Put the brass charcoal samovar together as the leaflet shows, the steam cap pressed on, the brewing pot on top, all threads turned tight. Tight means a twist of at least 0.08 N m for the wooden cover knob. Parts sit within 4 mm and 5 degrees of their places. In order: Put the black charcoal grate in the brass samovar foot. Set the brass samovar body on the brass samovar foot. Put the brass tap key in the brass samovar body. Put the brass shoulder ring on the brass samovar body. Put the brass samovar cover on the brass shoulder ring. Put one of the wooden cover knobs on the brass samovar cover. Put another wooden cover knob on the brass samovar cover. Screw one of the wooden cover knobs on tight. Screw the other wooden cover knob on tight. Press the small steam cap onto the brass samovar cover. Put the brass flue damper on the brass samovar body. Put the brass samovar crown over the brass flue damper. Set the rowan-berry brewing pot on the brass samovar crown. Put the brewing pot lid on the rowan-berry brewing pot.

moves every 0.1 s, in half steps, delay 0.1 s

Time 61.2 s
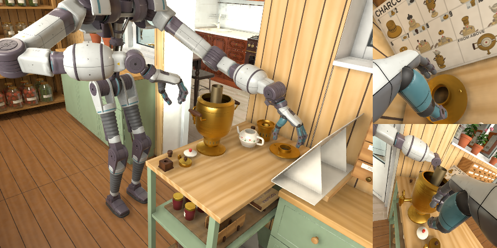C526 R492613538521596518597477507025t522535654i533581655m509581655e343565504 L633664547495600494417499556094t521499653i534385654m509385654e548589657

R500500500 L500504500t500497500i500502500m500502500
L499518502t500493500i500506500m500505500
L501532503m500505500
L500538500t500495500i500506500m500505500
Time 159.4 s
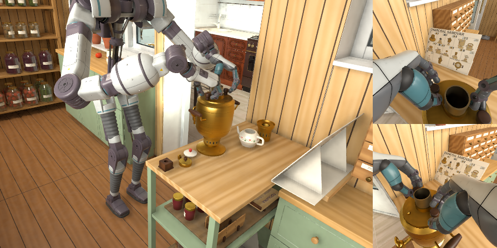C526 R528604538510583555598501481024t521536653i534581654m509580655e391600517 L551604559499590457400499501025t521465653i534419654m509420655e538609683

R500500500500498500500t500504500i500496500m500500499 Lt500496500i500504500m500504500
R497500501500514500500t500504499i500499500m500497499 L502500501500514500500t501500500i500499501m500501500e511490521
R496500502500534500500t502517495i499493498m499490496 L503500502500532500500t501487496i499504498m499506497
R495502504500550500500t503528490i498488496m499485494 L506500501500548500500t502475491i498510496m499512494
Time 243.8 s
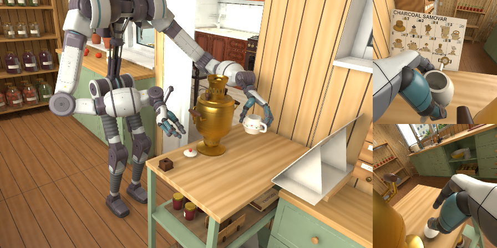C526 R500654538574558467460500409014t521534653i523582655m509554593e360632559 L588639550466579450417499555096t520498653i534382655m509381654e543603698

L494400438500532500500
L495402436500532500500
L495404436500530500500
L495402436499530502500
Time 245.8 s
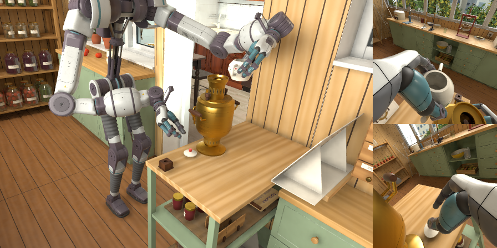C526 R500654538575558467460500408014t521534653i523582655m509554593e360632559 L556571532439579509514500599096t521498653i534382655m509381654e555571650

L426502572502530501500e504526540
L434508565501528503500e499526532
L458520542502518504500e495524523
L481526519
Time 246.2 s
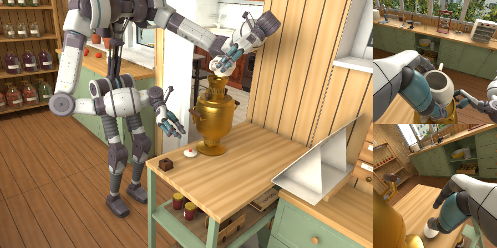C526 R500654538575558467460500408014t521534653i523582655m509554593e360632559 L542572547443579520533500594096t521498653i534382655m509381654e556576657

L495522504
hold
hold
hold
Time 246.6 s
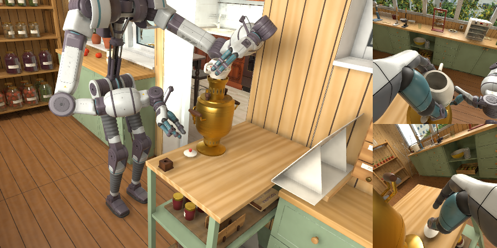C526 R500654538575558467460500408014t521534653i523582655m509554593e360632559 L541575548442578522535499594096t521498653i534382655m509381654e555578658

hold
hold
L501502505
L503506511501498503500
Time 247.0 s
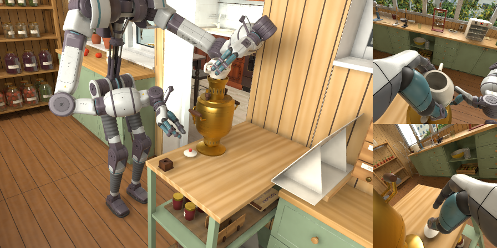C526 R500654538575558467460500408014t521534653i523582655m509554593e360632559 L540575548442578522535499594096t521498653i534382655m509381654e555578658

L504512509
L502514504
L500512500
L498508499
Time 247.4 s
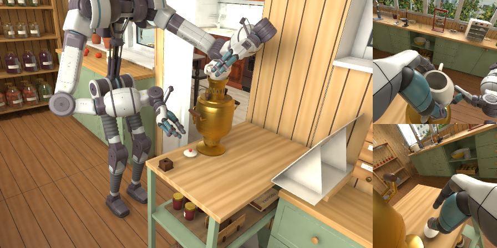C526 R500654538574558467460500408014t521534653i523582655m509554593e360632559 L541578549441578522534500594096t521498653i534382655m509381654e555580660

L498504499
hold
hold
Lt502480500i498509501m501509500
Lt500493500i499503500m500503500
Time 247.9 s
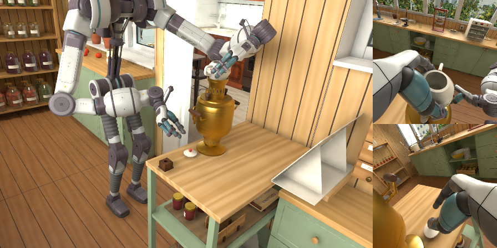C526 R500654538574558467460500408014t521534653i523582655m509554593e360632559 L541579549441578522534500594098t521499653i534381655m509381654e555580660

Lt500501500i500499500m500499500
hold
Li500499500m500499500
Lt500500501i500499500m500499500
Lt500502500i500497500m500497500
Lt500509500i500493500m500493500
Lt500512498i500495500m500491500
L500500500t500511498i500495499
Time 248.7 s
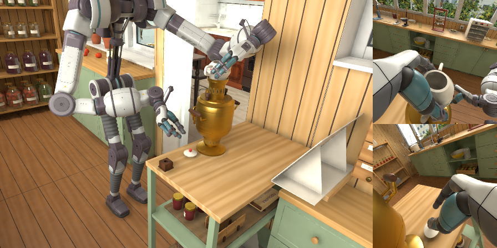C526 R500654538575558467460500408014t521534653i523582655m509554593e360632559 L541579549441578522534499594115t521509653i534373655m509373654e555580660

Li500497499
hold
hold
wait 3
R505510496500496500500t500497500i499503500 L503492499
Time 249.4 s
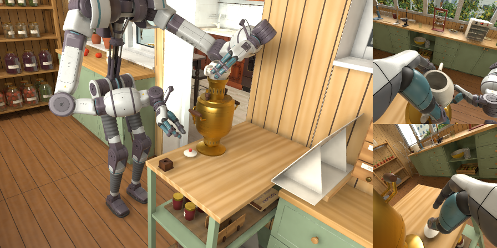C526 R500654538575558467460500408014t521534653i523582655m509554593e360632559 L541579549441578522534499594119t521514652i534371654m509370654e555580660

R512522491500490500500t500494500i499506500 L505482499
R522538483500484500500t500491500i499508500 L512464496
R528548477500478500500e495480466 L513450494
R524544480502480501500 L500442500
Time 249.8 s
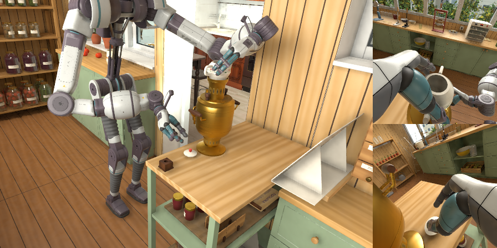C526 R504662536577558475469499405025t521526653i522590655m509554593e359630555 L543572549441578522534500594119t521514652i534371654m509370654e556576658

R516530486502486501500 L476448509
R506516494 L447458526
R501504498 L428466541
L434486554
